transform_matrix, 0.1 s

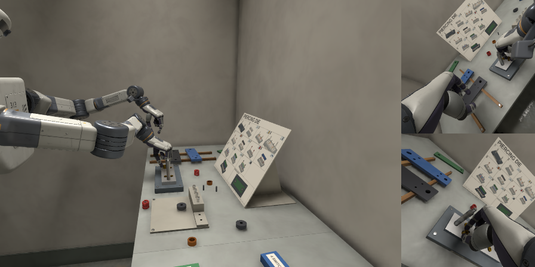R 599 145 835, 5 0 -100, 99 -15 5, 1, tips 15 35 124, 16 58 125, 7 44 68, -10 41 60, -22 40 54. L 593 359 943, 0 0 -100, -88 47 0, 11, tips 15 -28 124, 15 -66 125, 6 -43 74, -10 -40 66, -21 -39 59. Base. Camera 431 -903 1209, 30 93 -22, 95 -31 0
right matrix: 0.145 0.988 0.054 0.599 0.989 -0.146 0.003 0.145 0.011 0.053 -0.999 0.835; gripper: 0.001; thumb: 0.015 0.035 0.124; index: 0.016 0.058 0.125; middle: 0.007 0.044 0.068; ring: -0.010 0.041 0.060; little: -0.022 0.040 0.054
left matrix: -0.473 -0.881 -0.002 0.593 -0.881 0.473 -0.001 0.359 0.001 0.001 -1.000 0.943; gripper: 0.011; thumb: 0.015 -0.028 0.124; index: 0.015 -0.066 0.125; middle: 0.006 -0.043 0.074; ring: -0.010 -0.040 0.066; little: -0.021 -0.039 0.059
base: 0.000 0.000 0.000

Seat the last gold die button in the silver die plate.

right matrix: 0.145 0.988 0.049 0.600 0.989 -0.145 -0.006 0.146 0.001 0.049 -0.999 0.834; gripper: 0.000; thumb: 0.016 0.038 0.123; index: 0.016 0.055 0.124; little: -0.021 0.040 0.054
left matrix: -0.473 -0.881 -0.002 0.593 -0.881 0.473 -0.001 0.359 0.002 0.001 -1.000 0.943; index: 0.015 -0.065 0.125
